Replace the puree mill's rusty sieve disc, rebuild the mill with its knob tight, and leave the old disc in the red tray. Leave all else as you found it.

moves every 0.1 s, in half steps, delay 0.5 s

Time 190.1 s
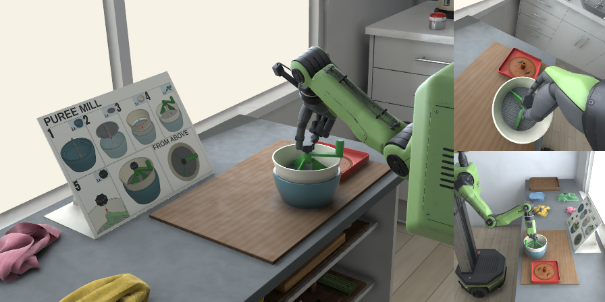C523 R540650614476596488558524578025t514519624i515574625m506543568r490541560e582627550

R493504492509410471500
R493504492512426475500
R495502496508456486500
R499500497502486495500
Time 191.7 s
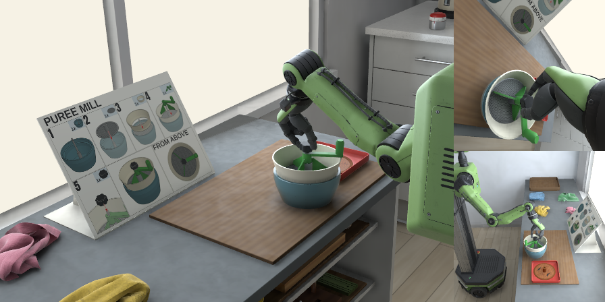C523 R539651614543590503444524579018t515523624i515569625m506544574r490540566e580630547

R506498505491576524500m500500497r500500497
R507498503494588528500t502519495m500500497r500500497
R509498500500594529500i503482494m500500497
R510498498506596529500t503519495m500500497r500500497
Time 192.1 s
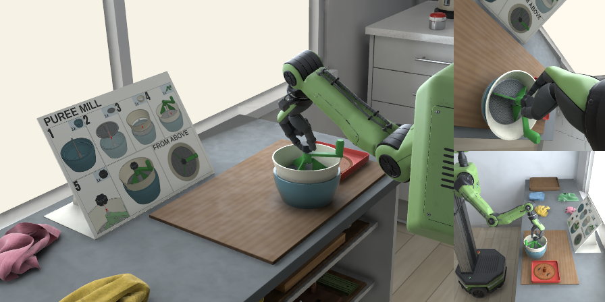C523 R539651614539592496452524585016t515524624i515567625m506544574r490540566e579628548

R509500495510594531500m500500497
R508500493515584529500t504518495i502481494m500500497r500501497
R506500492518570528500
R504500491519552526500m500500497r500501498
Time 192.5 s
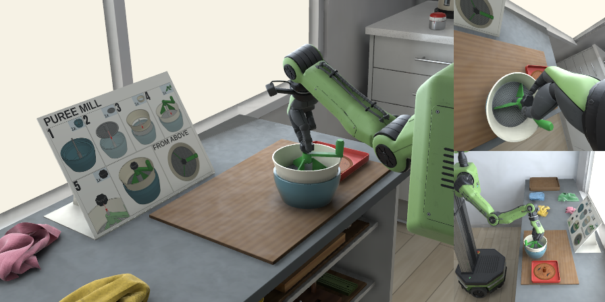C523 R539651614511596476504524597014t514526624i515566625m506544570r490541561e579626551

R501500492519536522500
R501502492522528523500m500501498r500501499
R501502492526522525500
R499500493519512517500
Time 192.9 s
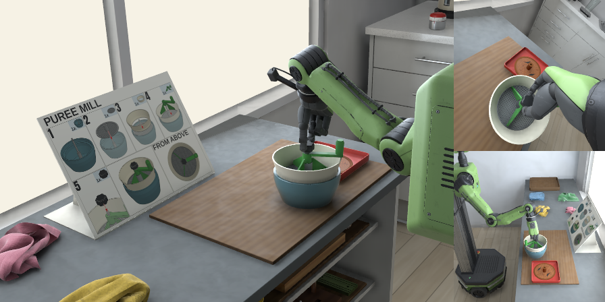C523 R540651614475596490559523578014t514526624i516566625m506544566r490541558e584630549

hold
hold
R496498498t502514497i501486496
R496496498t501505499i500495499
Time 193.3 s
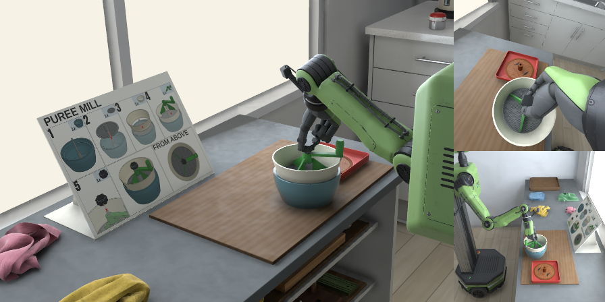C523 R541651614457588517574524563014t515526624i516566625m506545563r490542557e592636544

Rt500499500i500501500
R496496498498498499500t501498500i501502500
R495492502486490487500t501497500i501503500
R495492506475482478500t500496500i500503500
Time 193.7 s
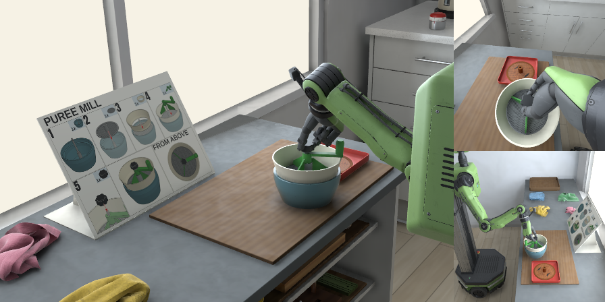C523 R541651614455587521574524562014t515526624i515566625m506545563r490543556e593637544

R495494506475478478500t500495500i500506500m500499505r500499504
R496498505480476480500t500496500m500498507r500498506
R498498505483464479500i500503500m500498507r500498507
R496498505482448476500m500500506r500499505
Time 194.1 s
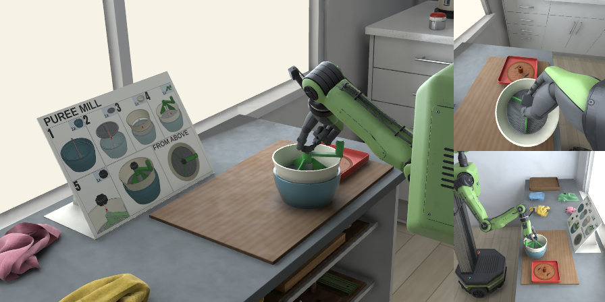C523 R540650614460591512573524564019t515523624i516570625m506545563r490543556e591636545

R493498506484430473500m500501504r500500503
R491500505486416472500m500501503r500500502
R490500502492404470500
R490500498497398468500
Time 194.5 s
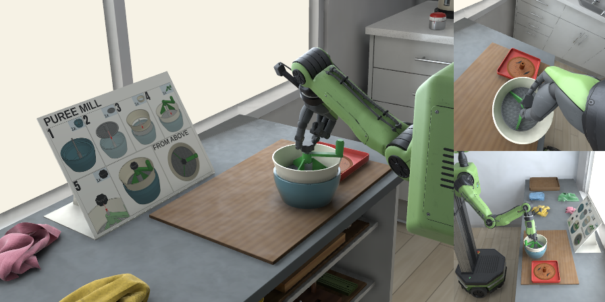C523 R540650614475596489559524577025t515519624i516575625m506542570r490540563e584629549

R491500496503398469500
R490502493508400468500
R493502490514406469500
R494502489518416471500
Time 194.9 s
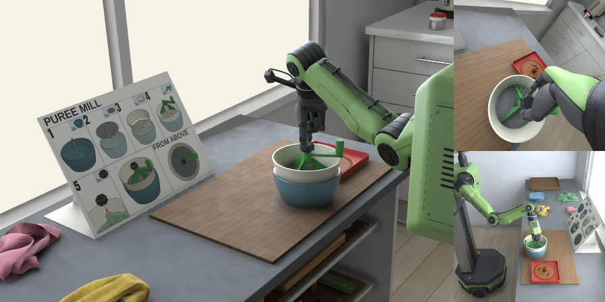C523 R539650614510596476505524597026t515519624i516575625m506544574r490540566e579625551

R496504489521428474500
R498504490524436476500
R500506491524446480500
R501506494523456484500
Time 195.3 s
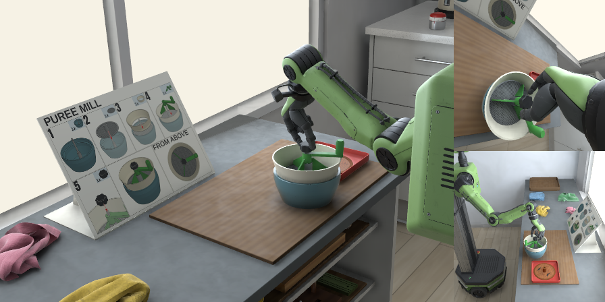C523 R539650614540591499449523583026t515519624i516575625m506544574r490540566e580629548

R500504496513474491500
hold
R500500500500500500500
R500500500
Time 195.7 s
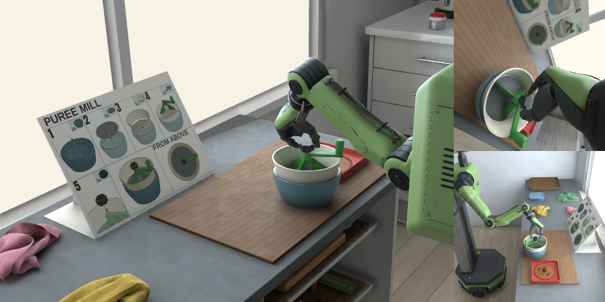C523 R539651613547580537419524554026t515519624i516575625m506544574r490540566e585637542

Rt500504500i499496500
Rt500505500i499495500
R499502497i500495500
Rt500504500i500495500
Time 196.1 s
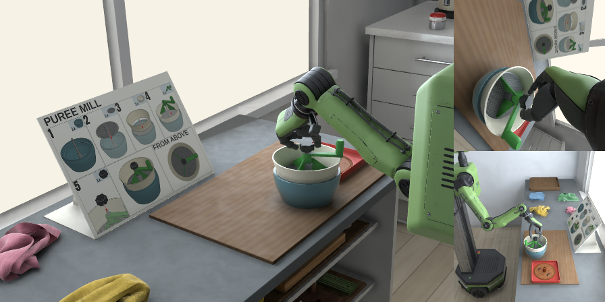C523 R539651613546575547414524545026t515519624i516575625m506544574r490540566e588639541

R498502499t500504500i500495500
R500502500t500499500i500495500
R500502500497502501500i500497500
R499502502491514505500t501508499i501493498m500500499
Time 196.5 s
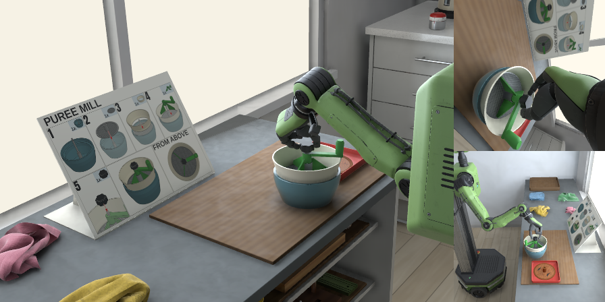C523 R539651613546576547414524546020t515523624i515571625m506544574r490540566e588639541

R500500504484528510500t501516497i502485496m500500497r500500497
R501498507478542514500t502521494i503480493
R500498509476552518500m500500497r500500497
R502498510477564522500t502520494i504480493m500500497r500500497
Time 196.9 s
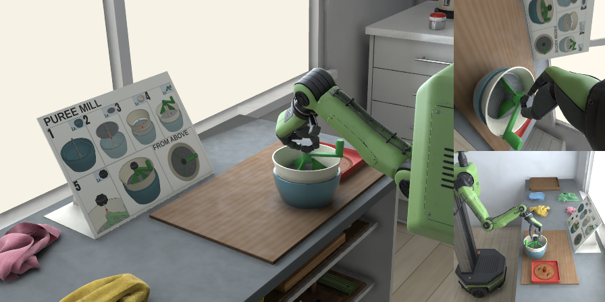C523 R539651613546576546415524546018t515522624i515567626m506544574r490540566e588639540

R503496508479574526500i503480494m500500497
R506498507482586529500m500500497r500500497
R508498506488596532500
R509498504493604534500m500500497r500501497
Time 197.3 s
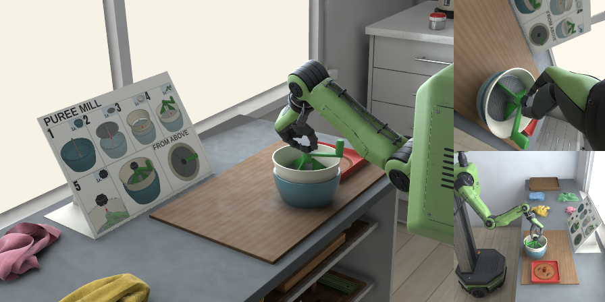C523 R539652614546587515433524570015t515525624i515565625m507544570r490540562e582634545

R511498501498606532500
R510500498505604533500m500500497r500501498
R507500494510596531500
R506500492515582529500m500501498r500501499
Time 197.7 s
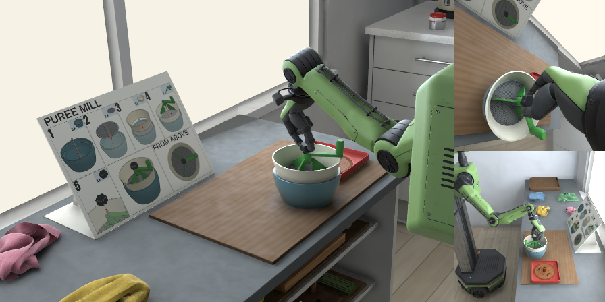C523 R539651614526595483477524594015t515525624i515566625m507544567r490540559e579627550

R504500491518568528500
R501500492518548524500
R500500491517532521500
R500502491524526524500
